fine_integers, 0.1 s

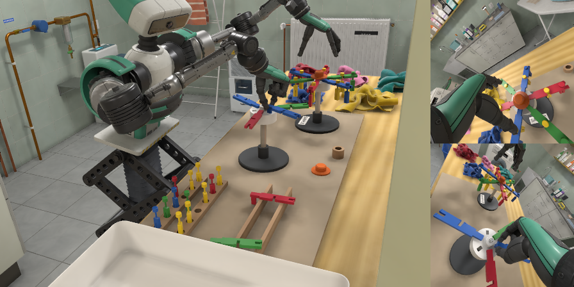R 502 -67 205, -3 2 -100, 53 85 0, 2, tips 15 34 124, 18 57 125, 6 45 62, -10 43 56, -22 42 51. L 562 275 266, 0 -1 -100, -98 -18 0, 96, tips 15 12 123, 21 -106 124, 4 -106 125, -13 -107 122, -28 -104 102. Base. Camera 851 -1135 640, -40 80 -44, 91 42 -7
50172,-6679,20461,-8475,-29852,-136,171,1479,3434,12362,1776,5700,12530,637,4509,6245,-1028,4323,5595,-2195,4168,5098,56164,27453,26634,24081,-20118,104,9600,1510,1200,12309,2107,-10566,12423,399,-10620,12530,-1252,-10689,12154,-2812,-10440,10220,0,0,0

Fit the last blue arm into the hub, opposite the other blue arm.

50157,-6711,19922,-8462,-29846,-91,0,1779,5034,11862,1928,4070,11852,634,4510,6235,-1063,4278,5546,-2155,4164,5096,56227,27436,26619,24080,-20117,96,9600,1510,1200,12309,2107,-10566,12423,399,-10620,12530,-1252,-10689,12154,-2812,-10440,10220,5,5,0
